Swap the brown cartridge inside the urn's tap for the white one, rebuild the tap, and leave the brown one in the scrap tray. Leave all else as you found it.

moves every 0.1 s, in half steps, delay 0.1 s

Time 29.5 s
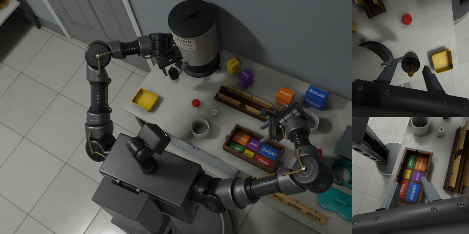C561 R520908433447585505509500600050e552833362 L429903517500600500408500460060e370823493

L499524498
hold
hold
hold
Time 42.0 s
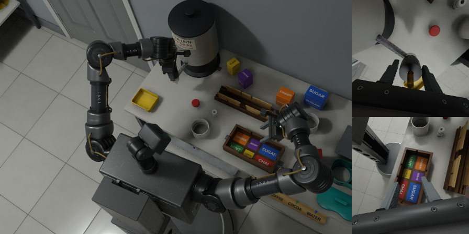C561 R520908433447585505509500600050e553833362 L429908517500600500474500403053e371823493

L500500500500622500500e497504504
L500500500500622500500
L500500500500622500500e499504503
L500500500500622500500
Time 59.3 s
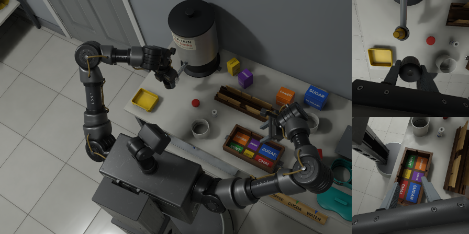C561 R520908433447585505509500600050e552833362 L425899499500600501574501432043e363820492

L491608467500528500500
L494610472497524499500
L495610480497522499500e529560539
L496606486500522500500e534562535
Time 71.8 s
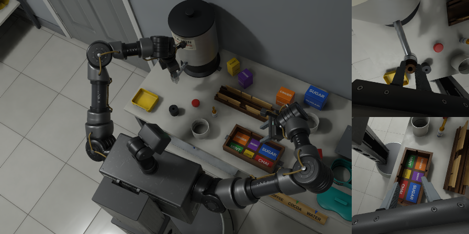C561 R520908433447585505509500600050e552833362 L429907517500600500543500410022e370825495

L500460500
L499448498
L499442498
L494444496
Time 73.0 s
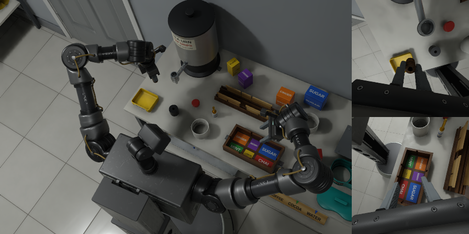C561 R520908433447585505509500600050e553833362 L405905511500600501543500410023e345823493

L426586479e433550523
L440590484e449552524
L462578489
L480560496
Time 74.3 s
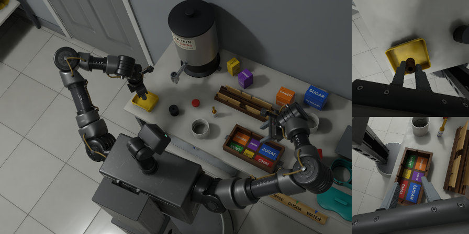C561 R520908433447585505509500600050e552833362 L388932506500600500543500410023e331839501

L500536500
L500524500
L500512500
L500504500
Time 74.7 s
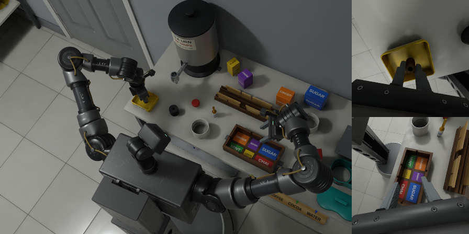C561 R520908433447585505509500600050e552833362 L388940506500600500543500410022e332845505

hold
hold
L500502500500500500515
hold
hold
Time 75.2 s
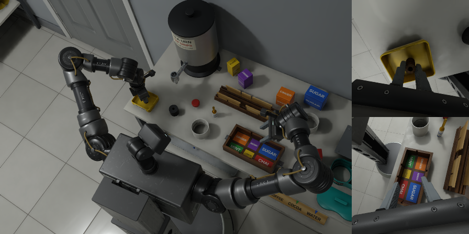C561 R520908433447585505509500600050e552833362 L388940506500600500543500410022e332846505

hold
hold
hold
L500488500
L500470500
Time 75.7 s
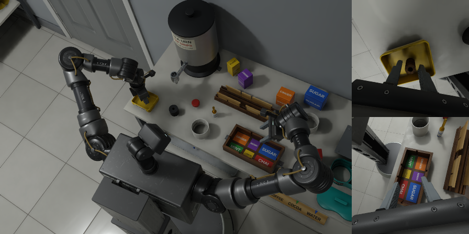C561 R520908433447585505509500600050e552833362 L388940506500600500543500410038e332846506

L514454496
L536448487
L565452478500500500506
L589456474e583456494
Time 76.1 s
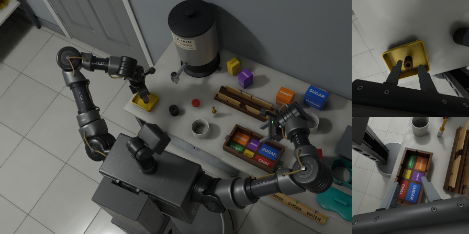C561 R520908433447585505509500600050e552833362 L389934506500600500543500410038e333841504

L604462467
L607468465
L611474463
L610478466e607478483
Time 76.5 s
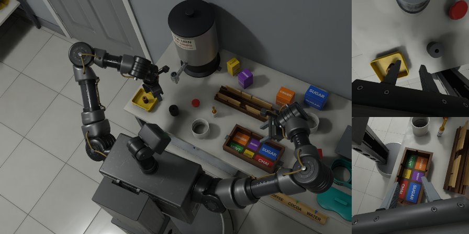C561 R520908433447585505509500600050e552833362 L410925499500600500543501410044e351834502

L610480466
L609480464
L611484463
L612488465
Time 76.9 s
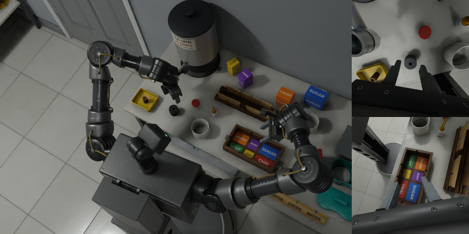C561 R520908433447585505509500600050e552833362 L432921493500600500543500410044e373830499

L612492465e605500460
L614496464e604502453
L609502464e601510452
L602512468e594520456
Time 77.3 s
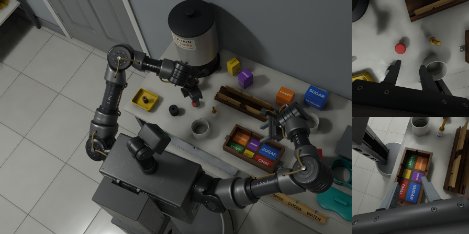C561 R520908433447585505509500600050e552833362 L454919485499600500543500410044e394830491

L579522476
L549530486
L522528494
L506516499
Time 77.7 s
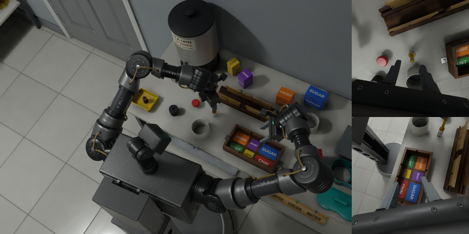C561 R520908433447585505509500600050e552833362 L470923480499600500543500410044e409835484

hold
hold
hold
L497522499
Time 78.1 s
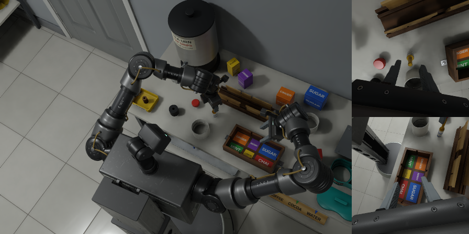C561 R520908433447585505509500600050e552833362 L471925480500600500543500410044e411836484

L497546499
L498566501
L500568500
L500558500
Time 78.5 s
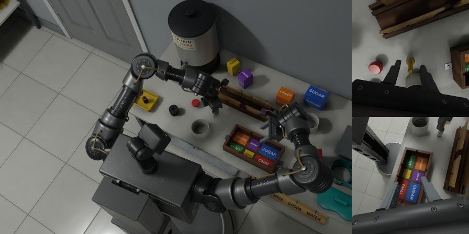C561 R520908433447585505509500600050e552833362 L471934480500600500543500410044e412841487

L499540498
Le504506500
L500506500
hold
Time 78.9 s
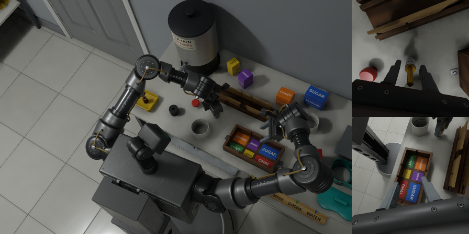C561 R520908433447585505509500600050e552833362 L471941480500600500543500410044e414847489

L500500500500502500460
L500500500500502500460
L499500498500500500460
L499500498500500500467
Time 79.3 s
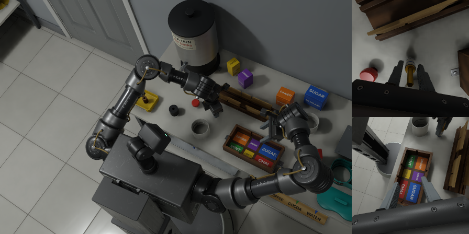C561 R520908433447585505509500600050e552833362 L471941480500600500542500409025e414846488

hold
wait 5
L499476503
L494448505
L480420518
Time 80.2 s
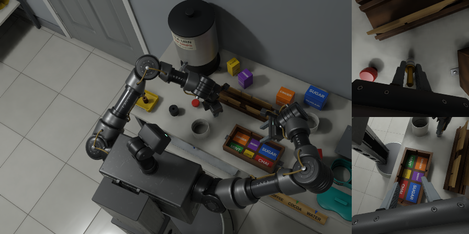C561 R520908433447585505509500600050e552833362 L471940480500600500542500409022e414846488

L463408530
L448406544e433436503
L439410553e426438502
L431416561500498500500e422446503
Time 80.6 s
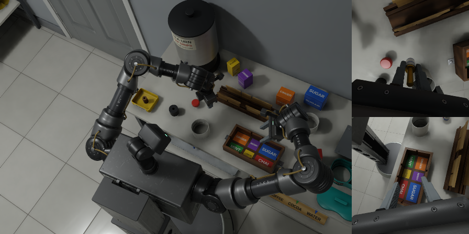C561 R520908433447585505509500600050e553833362 L465923485500600500542500409022e404835488

L430424562e424454503
L427430565e428458501
L425434566
L421438568
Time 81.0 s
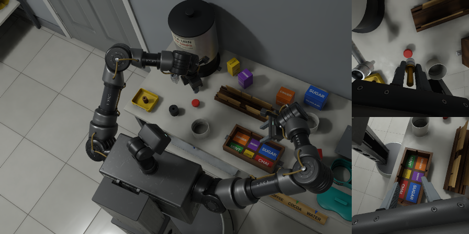C561 R520908433447585505509500600050e552833362 L453909496501600500543500410022e388825489

L421444568
L422458570
L431476561e455486499
L452500543
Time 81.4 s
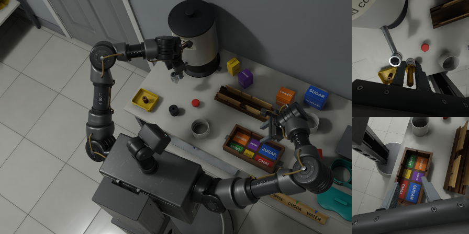C561 R520908433447585505509500600050e553833362 L438898509501600500543500410022e375820489

L475520523
L491520509
hold
hold
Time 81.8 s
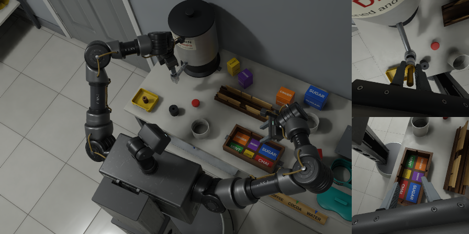C561 R520908433447585505509500600050e553833362 L429899517500600500543500410022e370821491

hold
hold
hold
L502502499
hold
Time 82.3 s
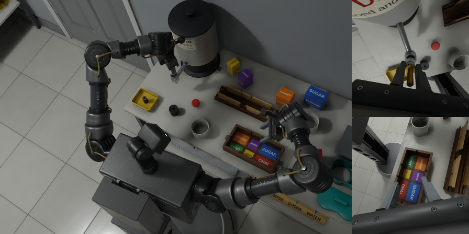C561 R520908433447585505509500600050e552833362 L429899517500600500543500410022e370821491

hold
hold
L497510499
L497522499
L498526501
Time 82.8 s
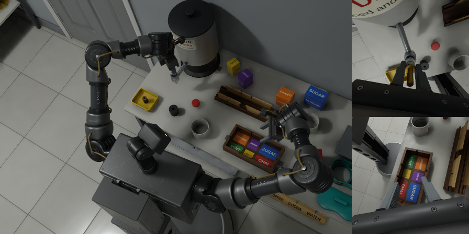C561 R520908433447585505509500600050e553833362 L429900517500600500543500410022e371821491

L500522500
L500518500
L499516498
L500516500498500501500
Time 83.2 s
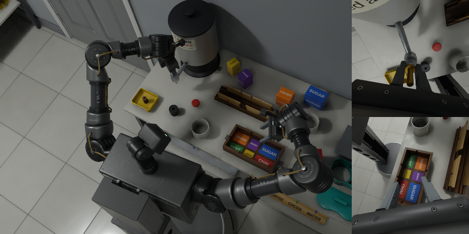C561 R520908433447585505509500600050e553833362 L429903517500600501543500410022e370823493

L500512500
hold
hold
L500516500
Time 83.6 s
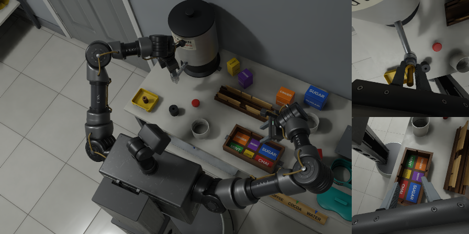C561 R520908433447585505509500600050e553833362 L429904517500600500543500410022e370824494

L500524500
L500530500
L500530500
L500524500
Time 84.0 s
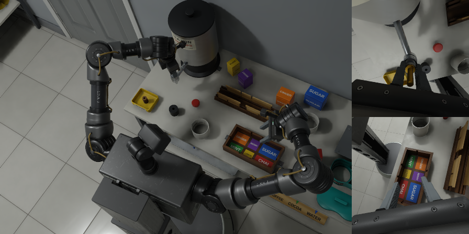C561 R520908433447585505509500600050e553833362 L429907517500600501543500410022e370825495

hold
L498512501
L498506501
L498500501
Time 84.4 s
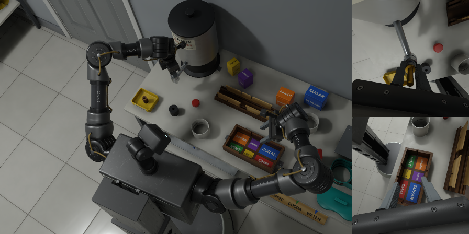C561 R520908433447585505509500600050e553833362 L429907517500600500543500410022e370825495

L498494501
hold
hold
hold
L500494500500500500515
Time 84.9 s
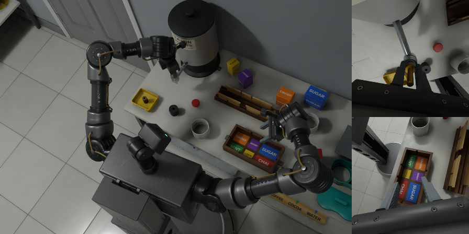C561 R520908433447585505509500600050e552833362 L429907517500600500543499410022e370825495

hold
hold
hold
hold
hold
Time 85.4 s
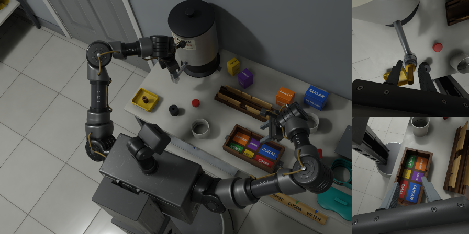C561 R520908433447585505509500600050e552833362 L429907517500600500543499410037e370825495

L500490500
L499470498
L499444498e503468470
L499426498e507458459
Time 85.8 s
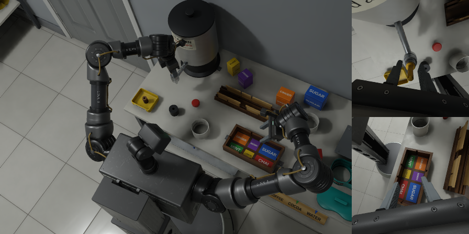C561 R520908433447585505509500600050e553833362 L429903517500600499543499410037e370824494

L496426497
L488446493
L475480481
L461514465
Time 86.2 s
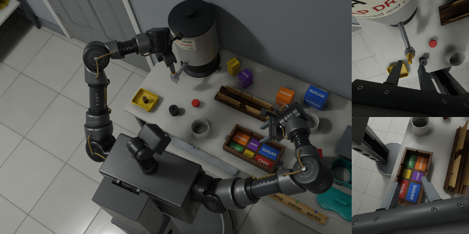C561 R520908433447585505509500600050e552833362 L428891516500600500543500410037e371817487

L458544449500500500523
L465566439
L477578436500502500500e467528529
L490586436e487530528
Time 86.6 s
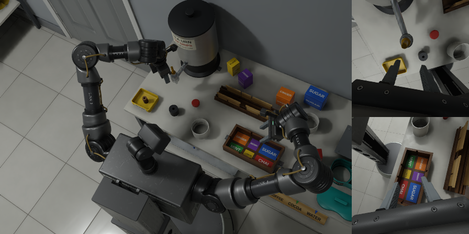C561 R520908433447585505509500600050e553833362 L420900506500600500543500410054e360819491

L499588441
L507590444
L512592450500502500500
L516592459
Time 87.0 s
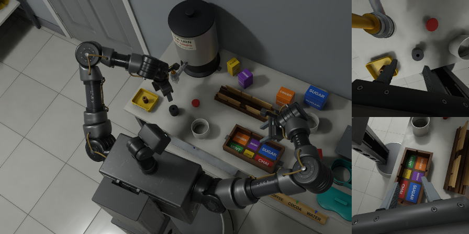C561 R520908433447585505509500600050e553833362 L420915495500600500542500409060e360826497

L514584469e545542525
L509568482e534536520
L503542492e519524513
L500518500e506512508
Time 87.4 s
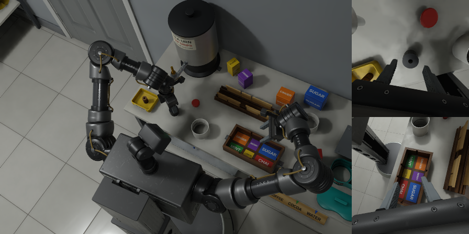C561 R520908433447585505509500600050e552833362 L423933489500600500541501409060e369834502

L498504501e501502502
L500500500
hold
L500502500
L501516502
